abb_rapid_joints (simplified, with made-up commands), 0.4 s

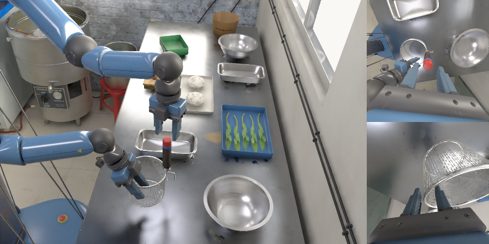R joints -14 2 92 -10 -66 26, 547 -136 895, 49 -4 -87, 16 99 4, 36. L joints -29 50 57 0 -108 -83, 622 -81 1102, 0 0 -100, 93 -38 0, 46. Torso joints 804. Base. Camera 697 -864 1796, -3 77 -64, 100 7 4
T_ROB_R: MoveAbsJ [-14.0,1.7,91.9,-10.3,-65.7,25.6], v10, fine, tool0;
T_ROB_R: g_MoveTo 35.6;
T_ROB_L: MoveAbsJ [-28.7,50.4,57.2,0.1,-107.5,-83.4], v10, fine, tool0;
T_ROB_L: g_MoveTo 46.0;
Set_torso [803.7];
Set_base [0.0,0.0,0.0];

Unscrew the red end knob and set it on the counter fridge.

T_ROB_R: MoveAbsJ [-14.0,1.9,91.3,-10.3,-65.3,25.6], v10, fine, tool0;
T_ROB_R: g_MoveTo 0.0;
T_ROB_L: MoveAbsJ [-28.7,50.7,56.5,0.1,-107.2,-123.3], v10, fine, tool0;
Set_base [0.0,0.1,0.0];
